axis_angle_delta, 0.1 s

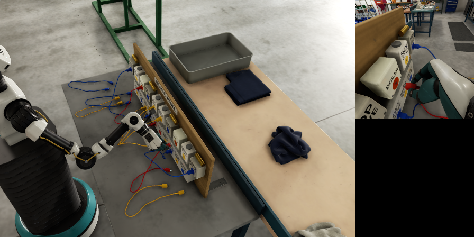R 527 -588 196, 61 -21 -77, -33 -94 0, 3, tips 13 33 124, 17 57 126, 6 45 63, -10 43 56, -22 42 51. Base. Camera -165 -1383 1506, 48 50 -72, 75 -66 4

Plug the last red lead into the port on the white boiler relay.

position: 0.4 0.0 -0.2; rotation: -0.10 -0.05 -0.99 0.5; gripper: 0.0; thumb: 0.4 2.4 -0.9; index: 0.4 -2.5 -1.2; middle: 0.0 0.0 0.0; ring: 0.0 -0.1 0.1; little: 0.0 0.0 0.0
base: 0.0 0.0 0.0
